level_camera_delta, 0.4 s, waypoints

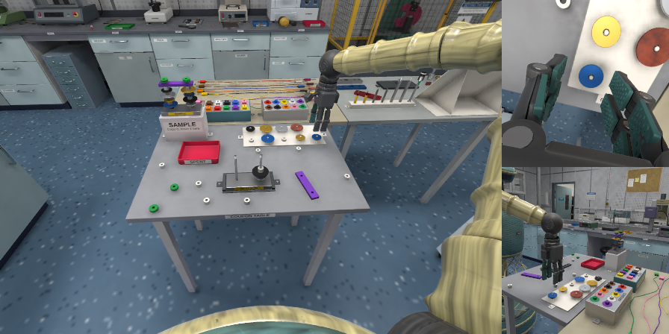R 272 497 794, -1 100 0, -4 0 100, 52. Camera 596, 0 68 73, 100 0 0

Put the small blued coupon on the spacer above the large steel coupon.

R514534513501500500500
